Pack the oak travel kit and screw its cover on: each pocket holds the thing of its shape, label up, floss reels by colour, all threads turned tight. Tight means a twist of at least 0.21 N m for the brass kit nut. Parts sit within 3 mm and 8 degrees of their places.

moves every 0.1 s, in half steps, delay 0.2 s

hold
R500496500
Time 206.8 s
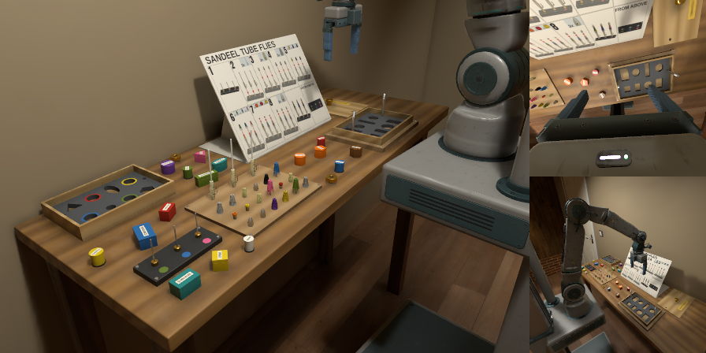C527 R550560549500600500571500571110e597462487

R500492500
R500490500
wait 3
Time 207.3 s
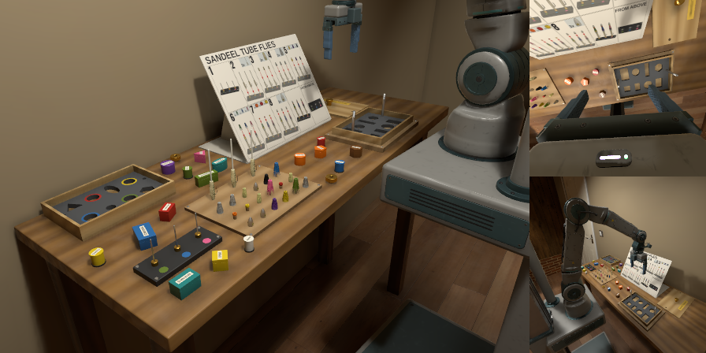C527 R550559549500600500571500571110e598462486

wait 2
B499500501
B496500508
B489500521
B482499538
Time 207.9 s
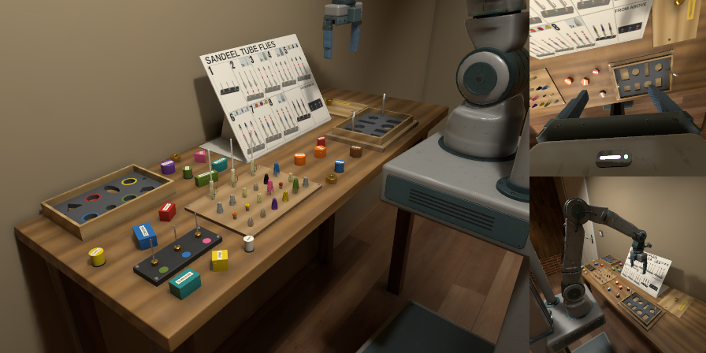C527 R550559549500600500571500571110e598462486

R501498496 B475499553
R499498496 B469498564
B464498571
B461497577
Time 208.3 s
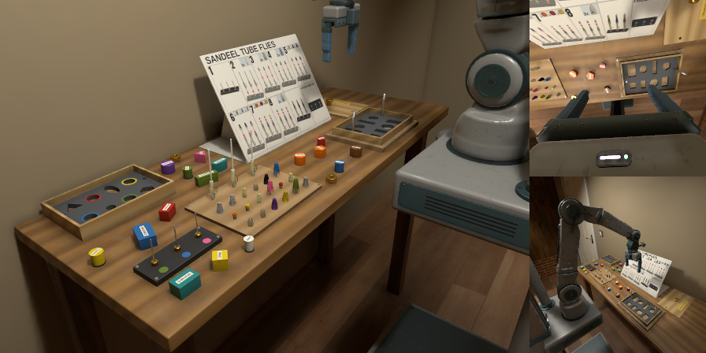C527 R546559537500600500564500577110e600462479

B460497578
R500500500 B461497578
B463497573
B466498568
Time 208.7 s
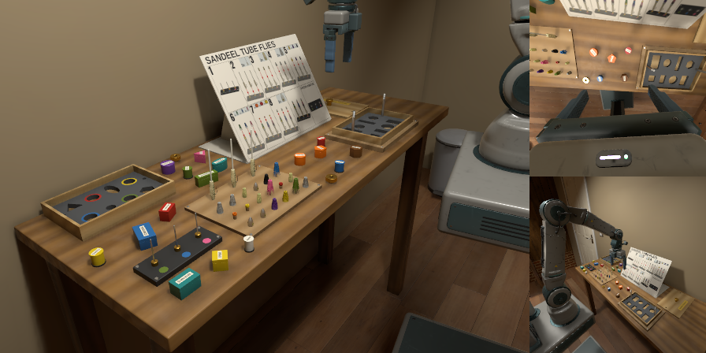C527 R542559505501600500544500590110e609462460

B471498557
B477499545
B484499532
R499502502 B491499516
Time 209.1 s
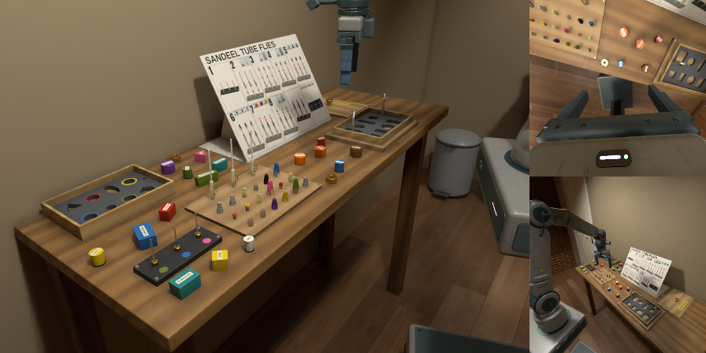C527 R545558481500600500527500596110e618462449

B500500509
R499500504 B509500514
R499500502 B519500530
B528501548
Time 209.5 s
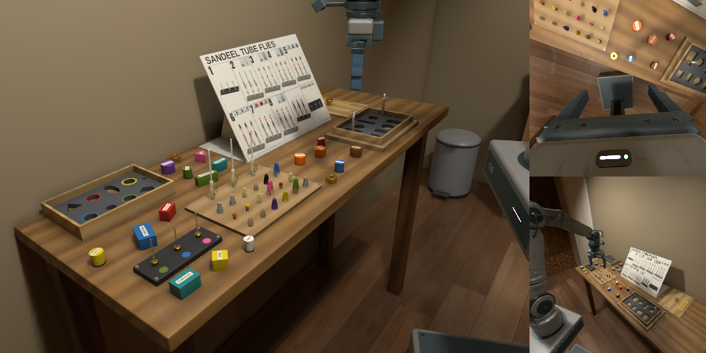C527 R546559475500600500522500597110e620462448

R497502497 B537502562
B543503572
B547503577
B548503580
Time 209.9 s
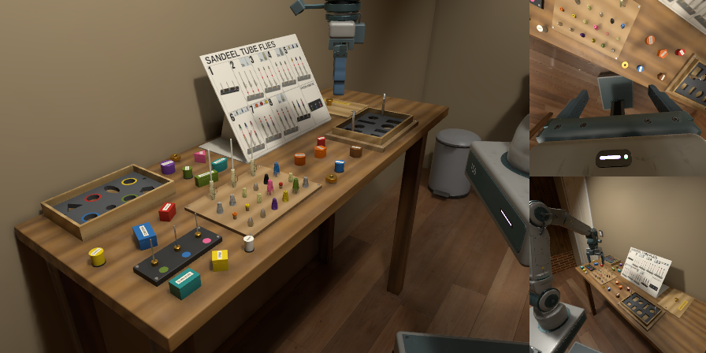C527 R529559462500600500509500600110e604462444

B548504579
B546503577
B542503569
B536502558
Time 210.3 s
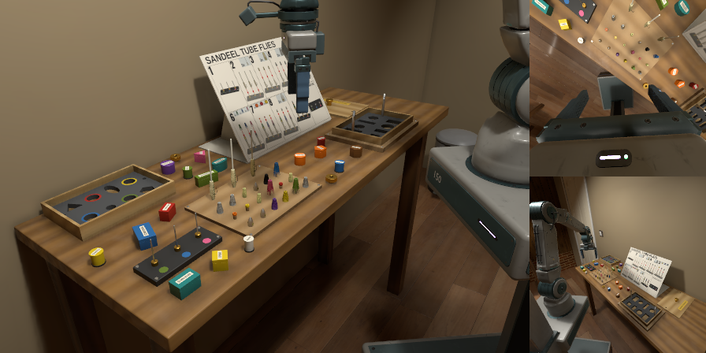C527 R510559439500600500490500599110e588462437

B528502546
R502498501 B519501530
B510501514
R501498504 B503501498
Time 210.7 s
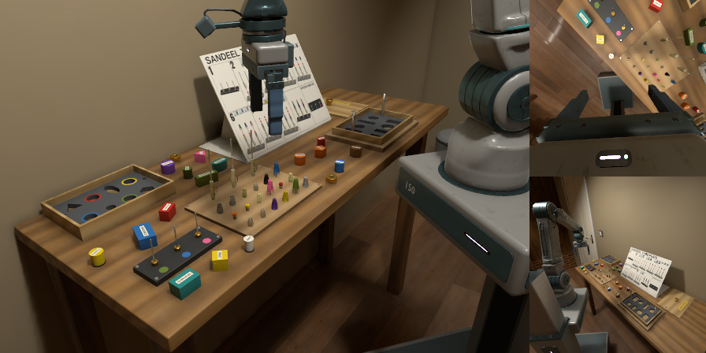C527 R496559416501600500473500596110e574462427

R501500504 B501501486
R501500502 B502501475
B504500464
R499500502 B506500454
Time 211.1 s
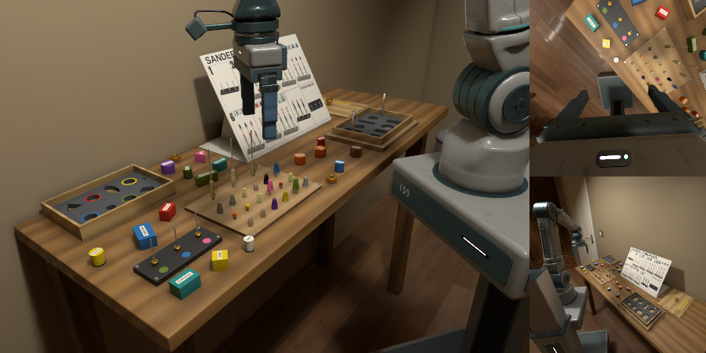C527 R494559414500600500472500596110e572462426

B507500445
B508500437
B508500430
B509500423
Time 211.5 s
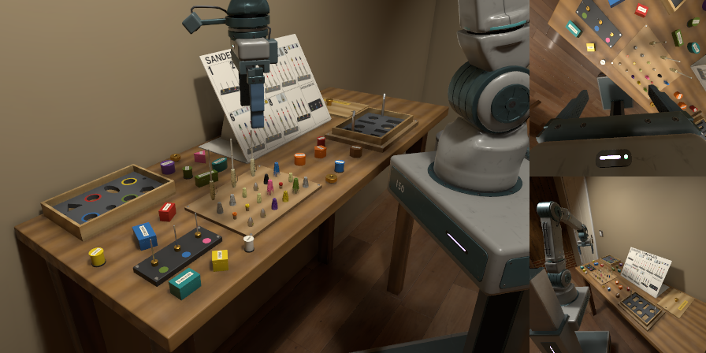C527 R491559427500600500483500599110e569462430

B510500418
R501500502 B511500414
B511500412
B511500411
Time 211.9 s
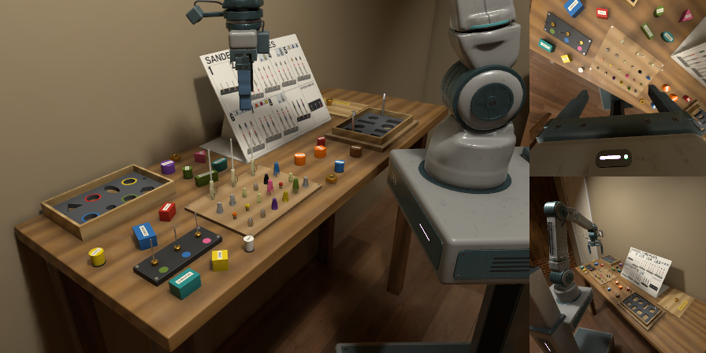C527 R488559452500600500503500600110e566462438

B511500412
B511500414
B510500418
R500500500 B510500422
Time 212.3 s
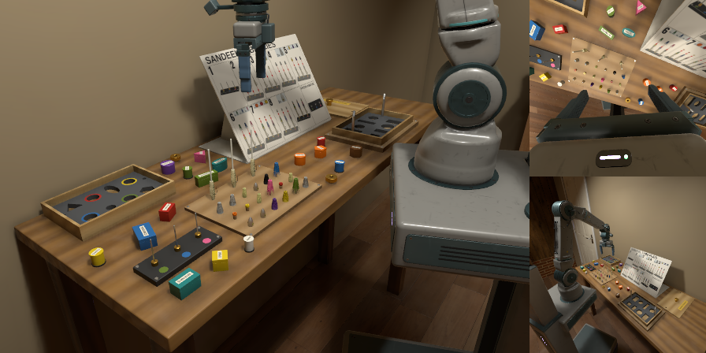C527 R492559480500600500527500596110e564462449

B509500429
B508500437
B507500447
B506500457
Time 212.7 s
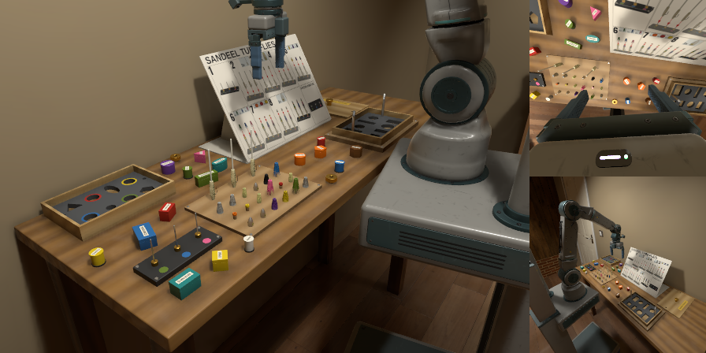C527 R502559507501600500549500587110e565462460

R498500499 B504500467
B503500478
B502500490
R499500498
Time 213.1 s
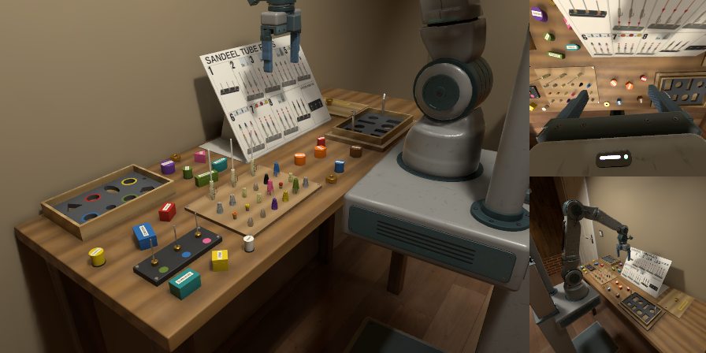C527 R508559518500600500558500581110e566462463

hold
hold
hold
R500482500 B500500500
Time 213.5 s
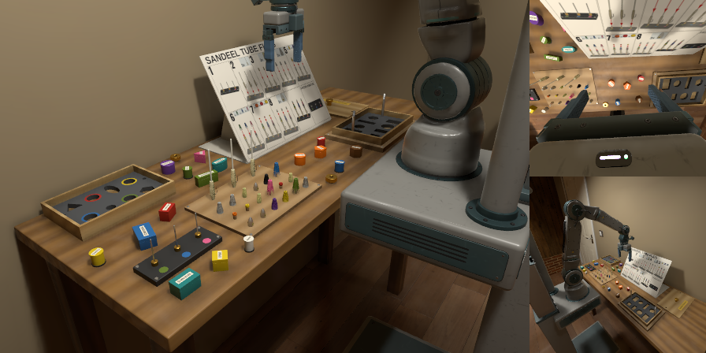C527 R509559519500600500560500580110e566462464

R496464499
R471454491501498502500
R441456481503498503460
R412466472504496505460
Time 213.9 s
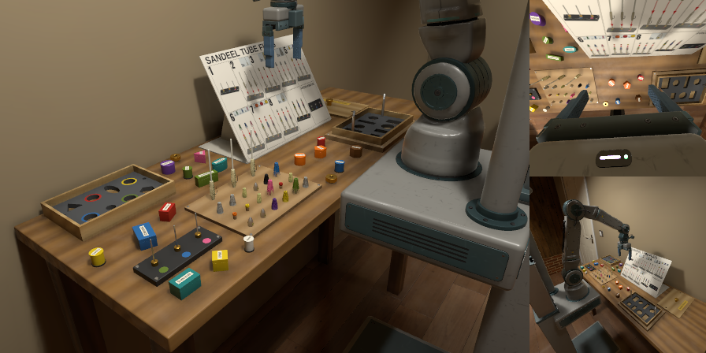C527 R509555519500600500560500580110e566462463

R396476466506496507460
R385486465505496509482
R382492464505496509500
R384498463505494509500
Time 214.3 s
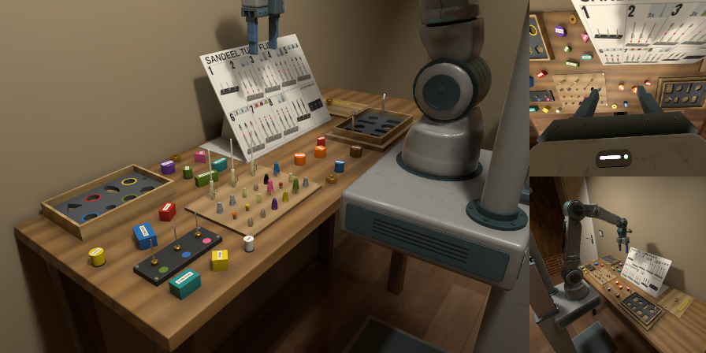C527 R494548514497600502558500582070e562462463

R384502463506494509500
R386516462506496509500
R391532463504496507500
R398552468504496507500
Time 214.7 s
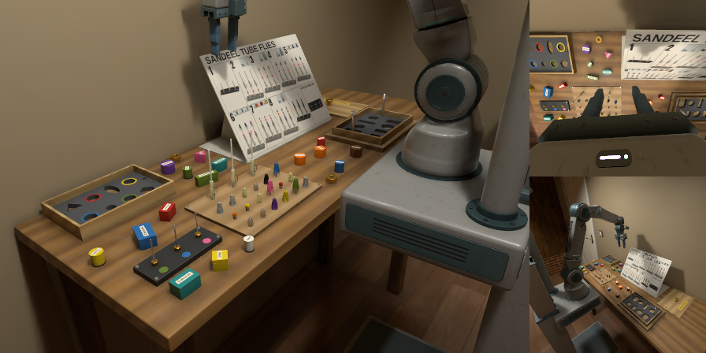C527 R470547506491599506555500584052e551466466

R407568471504496507500
R421584476504496507500
R430594480504496507500
R444604484
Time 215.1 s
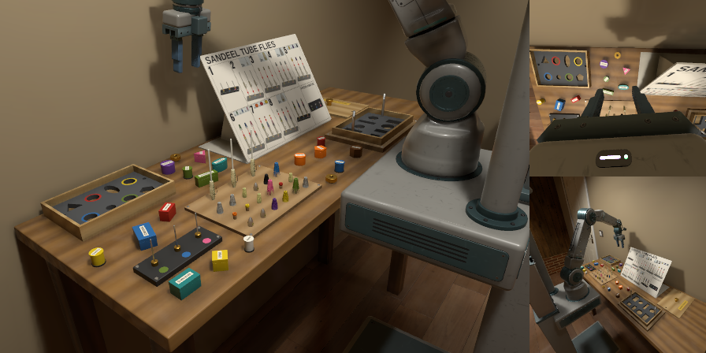C527 R449557499487599509553500585052e537474467

R457610485503498503500
R468614490
R478614494501498504500
R487608499
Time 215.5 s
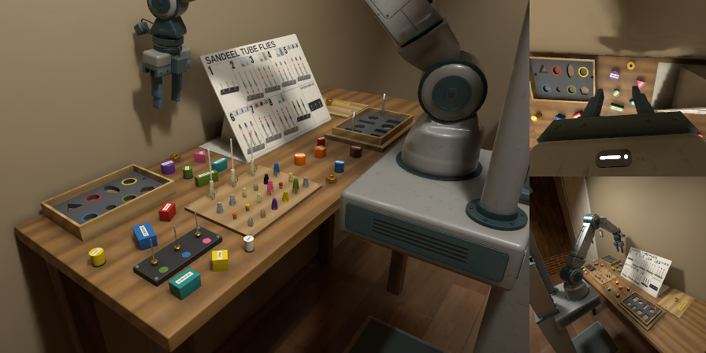C527 R436580495484598510551499586052e521486469

R496598499
R499580498
R499564498
R500542500
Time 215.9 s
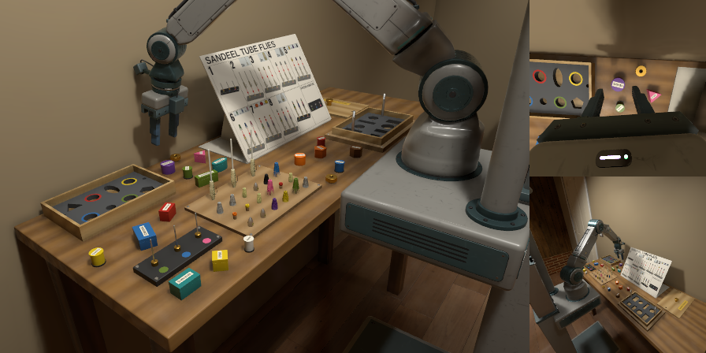C527 R433599494482598510551500586052e515493470

R500524500
R500510500
hold
hold
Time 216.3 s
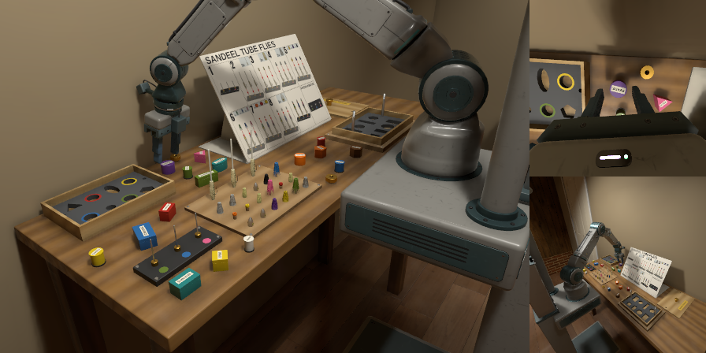C527 R433609494482598510550500586052e511498471

hold
R501508502
R501518504
R501524504
R501522502
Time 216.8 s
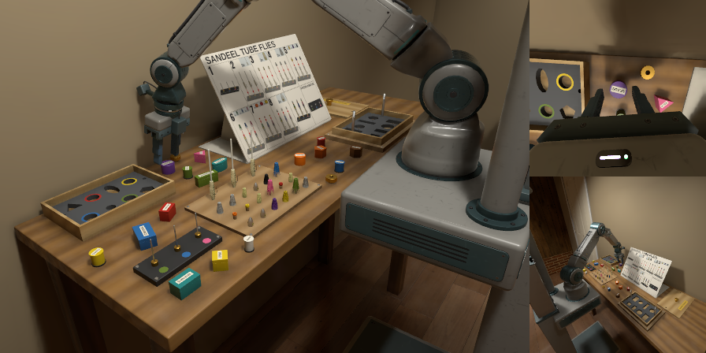C527 R433610494482598510550500586052e511498471

R500518500
R500512500
hold
hold
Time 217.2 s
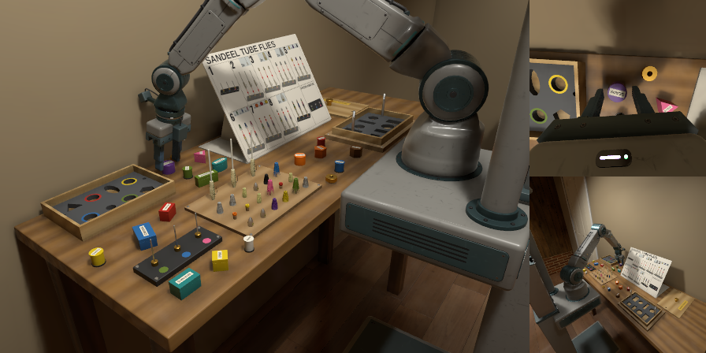C527 R433614495482598510551500586052e509501472

R500500500500500500460
R500500500500500500460
R500500500500500500460
hold
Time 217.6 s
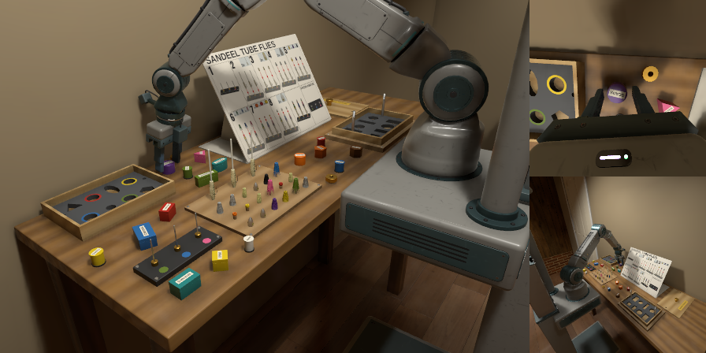C527 R433615495482598510551500586040e509501472

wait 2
R500484500
R502464499
R508438500
R520424499
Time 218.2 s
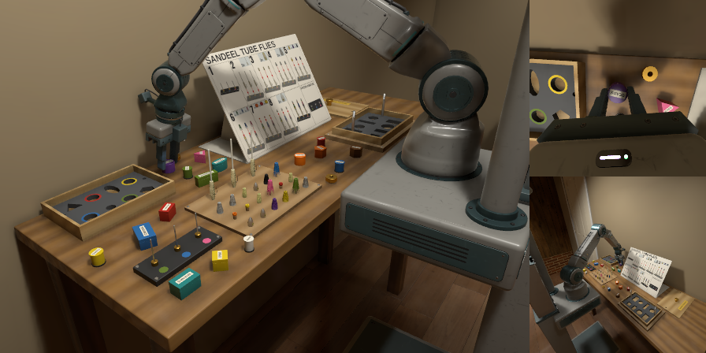C527 R433613495482598510550500586035e509501471

R545418498
R570422498
R589434499500498500500
R599446500
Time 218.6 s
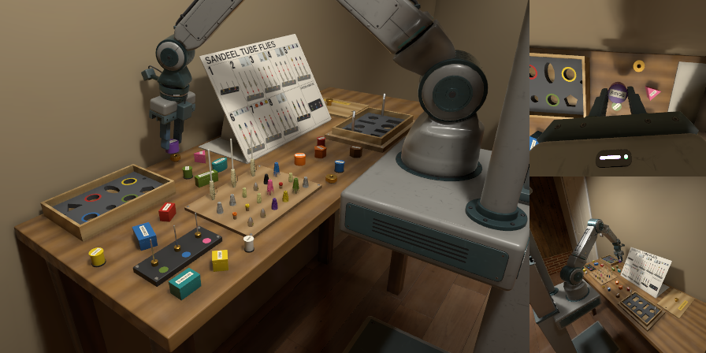C527 R439598494482598511550500586035e517491470

R604458503499498498500
R607462506499498498500
R610470509
R611474511499498498500
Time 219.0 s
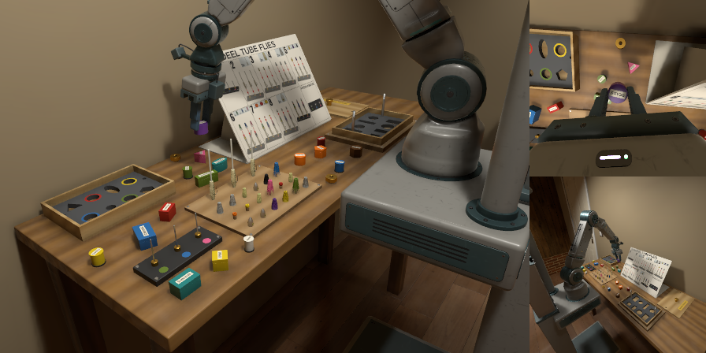C527 R462587495481598510549500587035e537474467

R611478513499498498500
R610482518499496498500
R612486522
R611488526500498500500
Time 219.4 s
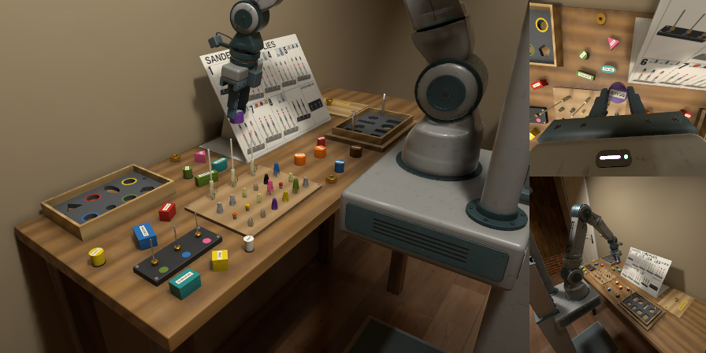C527 R484582498482598510547500588035e554465465

R611490526500498500500
R610492530
R609496535499498498500
R607498537499498498500
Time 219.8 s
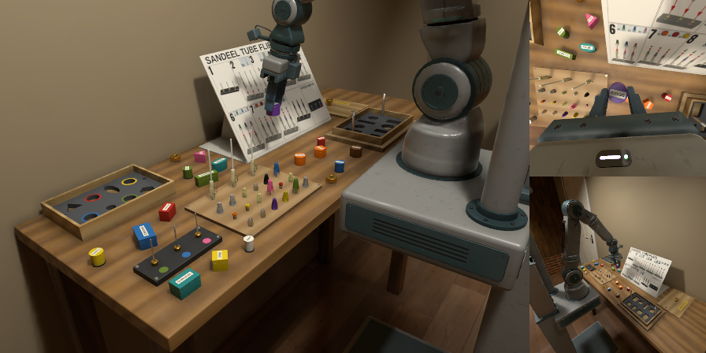C527 R504580503481598510546500589035e565462462

R607500542499496498500
R605502544
R604504548502498499500
R603506551502498499500
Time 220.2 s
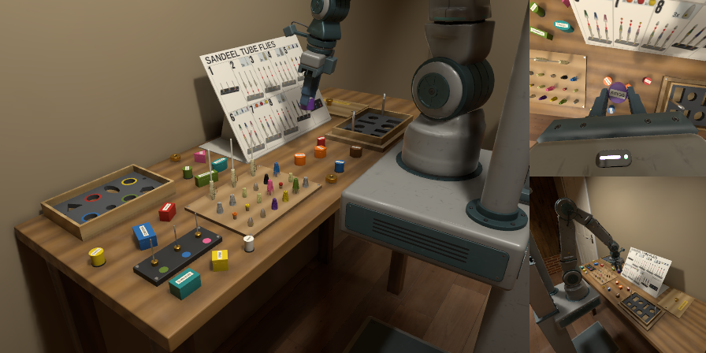C527 R528580512481598509544501590035e576459458

R601508553
R600512556499498498500
R597514559499496498500
R595516561
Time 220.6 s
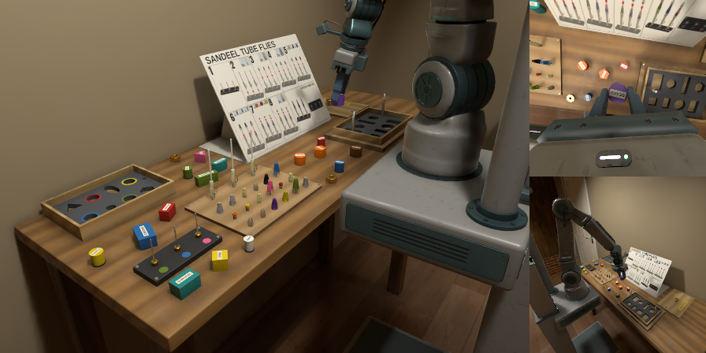C527 R546581521480598509543500590035e579459459

R593520562501498498500
R592522564501498498500
R589526567
R585532568500498500500
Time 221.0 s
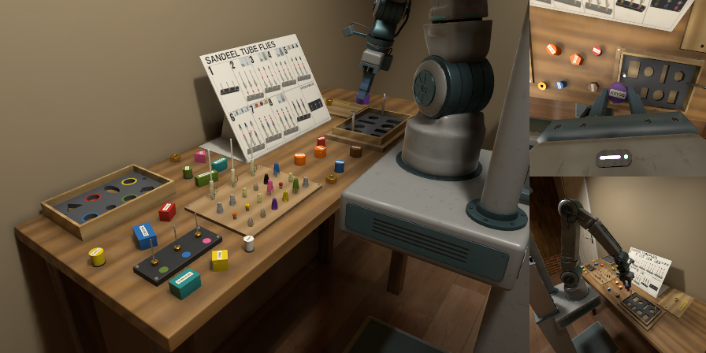C527 R565585534481598508541500591035e580461469

R580540567500498500500
R574548567
R560560554502498499500
R544566540
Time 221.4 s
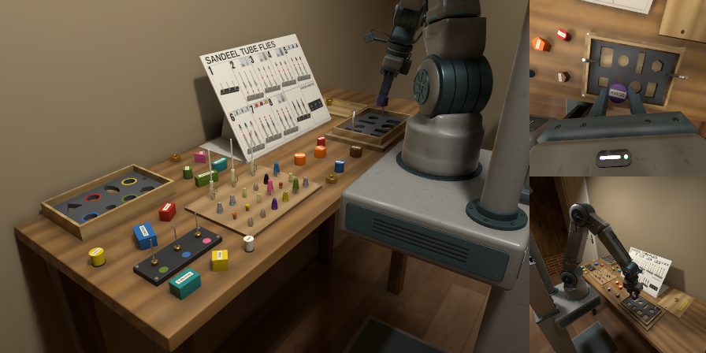C527 R584593549481598508540501592035e585469489

R525564522
R509554510
R501538502
R500522500
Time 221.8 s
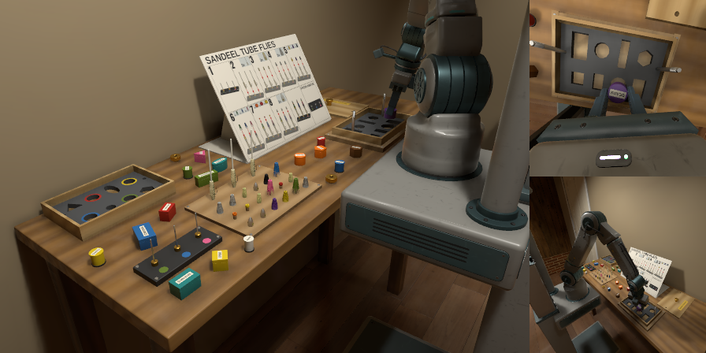C527 R590606555480598508539500592035e589476502

R499510498
hold
hold
hold
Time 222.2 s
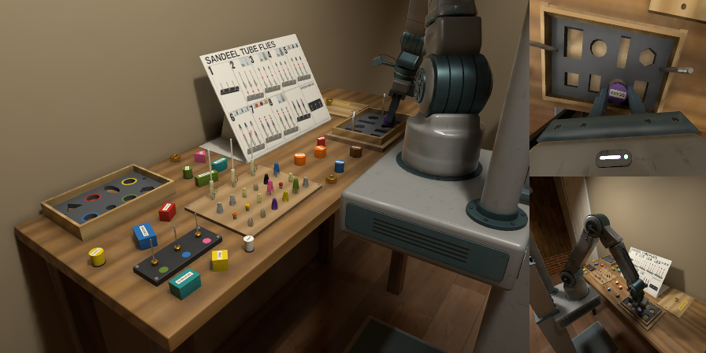C527 R590609555481598508539500592035e590478504

R496500501
R494502502
R494504500
R498506499
R500506500
R500508500
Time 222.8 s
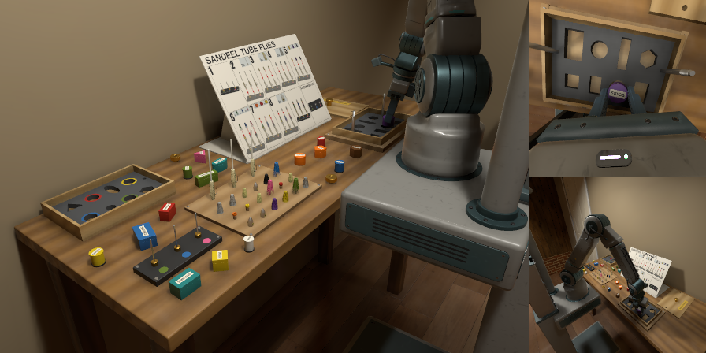C527 R589610555481598508539500592035e590478504

R500514500
R500518500
R502514499
R502508499
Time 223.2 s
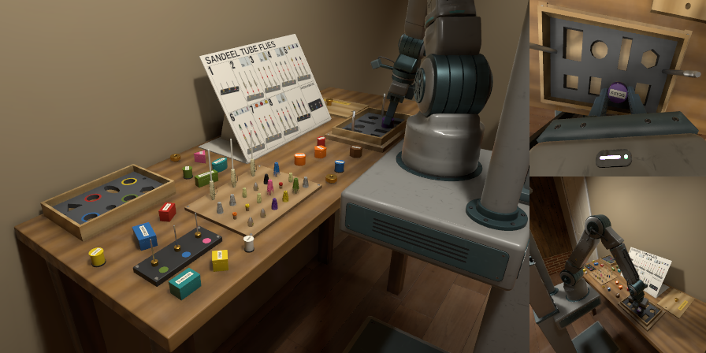C527 R589612555481598508539500592035e591480506

hold
hold
R498500501500500500510
R498500501500500500509
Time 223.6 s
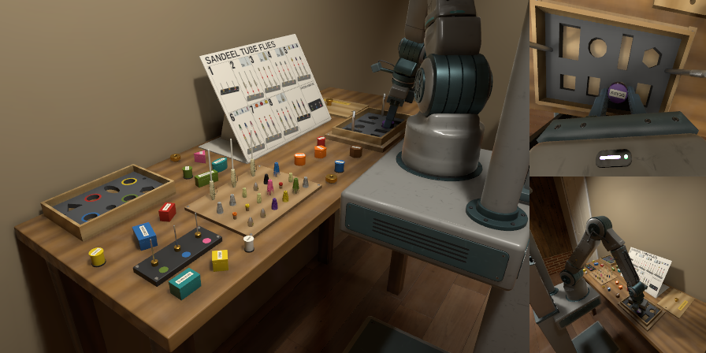C527 R589613555481598508539500592035e592480507

hold
hold
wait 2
R500484500
R499464498
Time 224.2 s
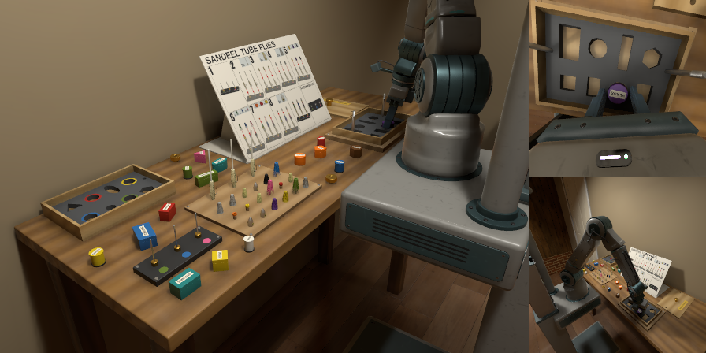C527 R589613555481598508539500592044e591480507

R487442491
R472432483499498498500
R445432467499494498500
R426442450497494497500
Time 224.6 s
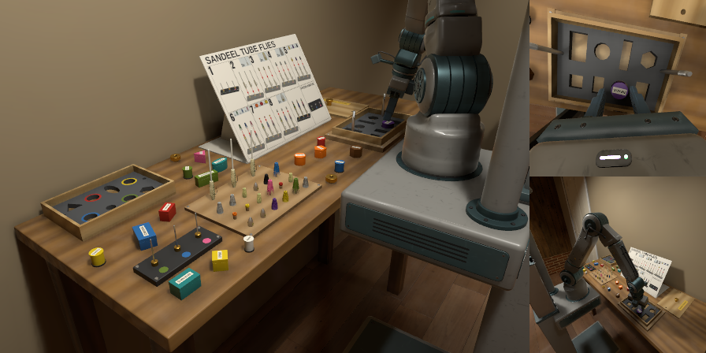C527 R586603554481598508539500592044e588474499

R413456439497492497500
R410464435499492496500
R411472433499492498500
R411476431498492499500
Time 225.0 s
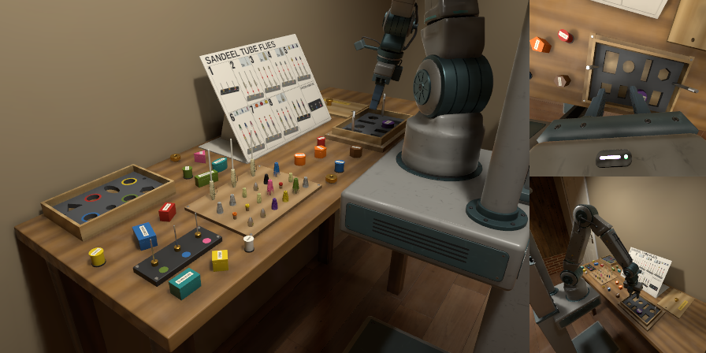C527 R570593542483598507534500594044e579466484

R412480427498490499500
R412484427497490497500
R415486422499492496500
R415488422499492496500
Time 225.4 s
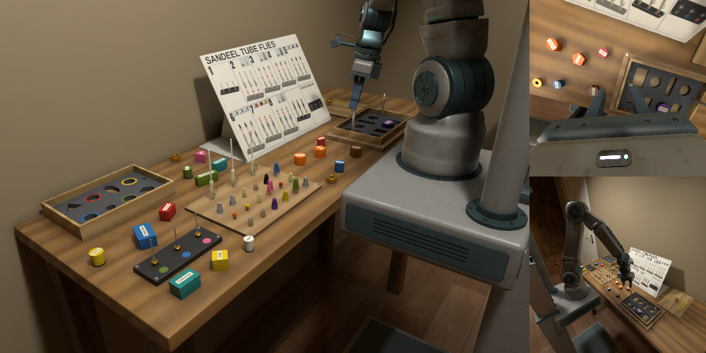C527 R553589527485599505528500596044e575462472

R418490419498492499500
R419492416498490499500
R421492416498490499500
R421494414499490496500
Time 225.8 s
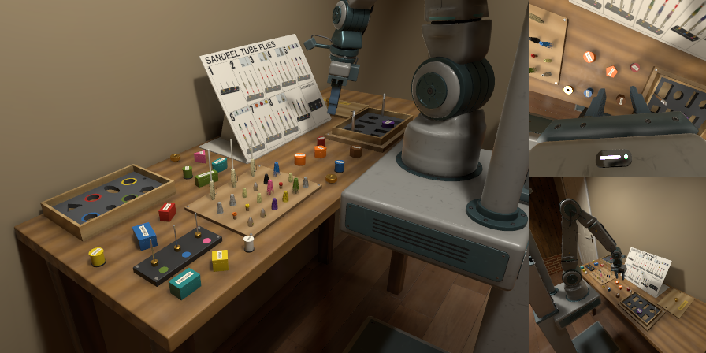C527 R538587513487599503524500597044e574461464

R424496411499492496500
R425498408498492499500
R429498407498492499500
R431500407497492497500
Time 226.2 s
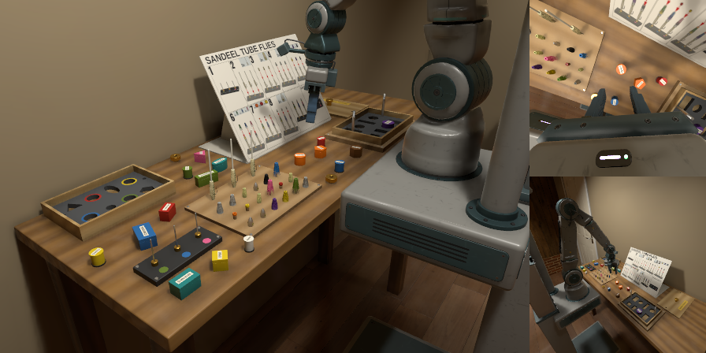C527 R521586492489599502516499599044e571460457

R433502406499490496500
R435504404499490498500
R440504400498492499500
R442506400497492497500
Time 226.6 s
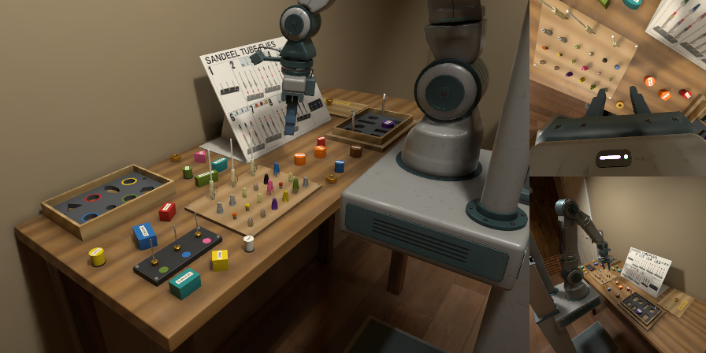C527 R508586473492600502510499599044e566460455

R444506399499490496500
R444508399499490496500
R447510396499492498500
R451512395499492498500
